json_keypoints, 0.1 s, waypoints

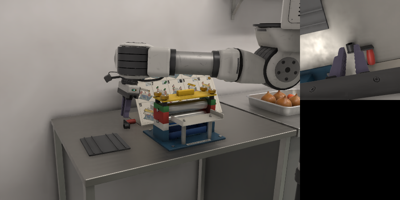R 765 -156 63, 11 12 -99, 75 -66 0, 17. Base. Camera 249 806 400, 38 -89 -25, -92 -39 0
{"arm": {"points": [752.2, -170.5, 181.6, 751.6, -143.6, 63.2, 779.2, -168.1, 63.2]}, "base": [0.0, 0.0, 0.000]}

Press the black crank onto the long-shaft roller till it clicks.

{"arm": {"points": [751.6, -170.8, 182.2, 743.9, -136.8, 63.9, 786.0, -175.0, 63.8]}}
